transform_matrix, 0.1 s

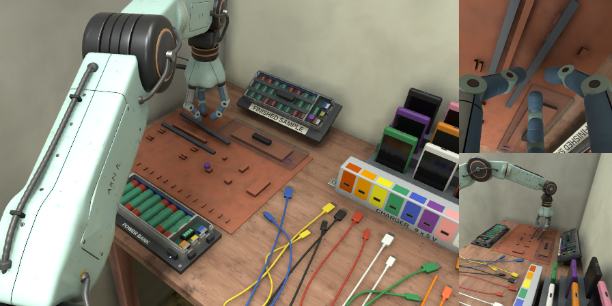R 601 -233 52, 0 0 -100, 61 -79 0, 25, tips 0 -20 146, 18 10 147, -18 10 146. Camera -254 -161 608, 78 -12 -62, -13 -99 4
matrix: 0.789 0.615 -0.001 0.601 0.615 -0.789 0.001 -0.233 0.000 -0.002 -1.000 0.052; gripper: 0.025; thumb: 0.000 -0.020 0.146; index: 0.018 0.010 0.147; middle: -0.018 0.010 0.146

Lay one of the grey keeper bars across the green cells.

matrix: 0.789 0.615 0.005 0.602 0.615 -0.789 -0.002 -0.233 0.003 0.005 -1.000 0.052
